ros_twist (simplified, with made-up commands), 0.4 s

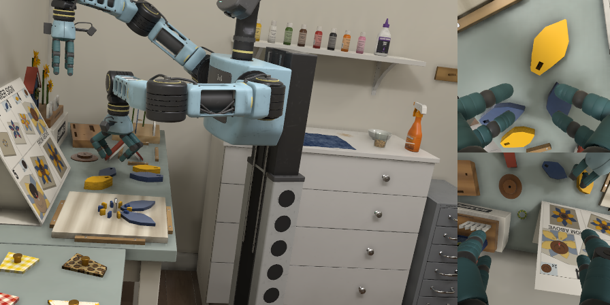R 546 -163 1152, 0 0 -100, 0 100 0, 112, tips 19 -66 131, 19 66 131, -19 66 131, -19 -66 131. L 400 -10 921, -1 1 -100, 82 -57 -1, 42, tips 19 29 113, 19 -29 113, -19 -29 114, -19 30 114. Base. Camera 632 1396 1355, -37 -89 -26, -93 35 12

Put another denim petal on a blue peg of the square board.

right_twist: {linear: {x: 0.000, y: -0.002, z: 0.000}, angular: {x: 0.00, y: 0.00, z: 0.00}}
right_gripper: {position: 0.112}
right_thumb: {thumb_x: 0.000, thumb_y: 0.000, thumb_z: 0.000}
right_index: {index_x: 0.000, index_y: 0.000, index_z: 0.000}
right_middle: {middle_x: 0.000, middle_y: 0.000, middle_z: 0.000}
right_ring: {ring_x: 0.000, ring_y: 0.000, ring_z: 0.000}
left_twist: {linear: {x: 0.015, y: -0.129, z: -0.098}, angular: {x: 0.00, y: -0.01, z: 0.31}}
left_gripper: {position: 0.042}
left_thumb: {thumb_x: 0.000, thumb_y: 0.000, thumb_z: 0.000}
left_index: {index_x: 0.000, index_y: 0.000, index_z: 0.000}
left_middle: {middle_x: 0.000, middle_y: 0.000, middle_z: 0.000}
left_ring: {ring_x: 0.000, ring_y: 0.000, ring_z: 0.000}
cmd_vel: {linear: {x: 0.000, y: 0.000}, angular: {z: 0.000}}
